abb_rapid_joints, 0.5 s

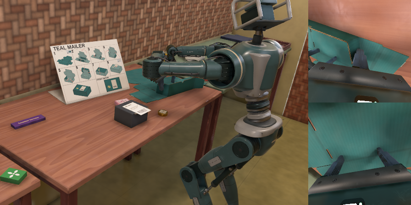R joints 79 7 -86 59 -101 86 -128, 557 -24 15, 1 0 -100, 1 100 0, 100. L joints 84 51 -92 107 -86 68 -125, 449 152 54, 4 -32 -95, 0 95 -32, 0. Torso joints 326. Base. Camera -649 1455 723, 60 -69 -41, -72 -69 10
T_ROB_R: MoveAbsJ [79.0,7.1,-86.1,58.9,-101.1,86.0,-127.6], vmax, fine, tool0;
T_ROB_R: g_MoveTo 99.9;
T_ROB_L: MoveAbsJ [84.5,50.7,-92.4,106.7,-86.1,67.8,-125.4], vmax, fine, tool0;
T_ROB_L: g_MoveTo 0.0;
Set_torso [326.1];
Set_base [0.0,0.0,0.0];

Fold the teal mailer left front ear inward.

T_ROB_R: MoveAbsJ [77.6,7.5,-86.1,58.6,-101.1,84.2,-128.4], vmax, fine, tool0;
T_ROB_R: g_MoveTo 100.0;
T_ROB_L: MoveAbsJ [82.5,44.2,-91.3,109.4,-88.9,63.4,-116.9], vmax, fine, tool0;
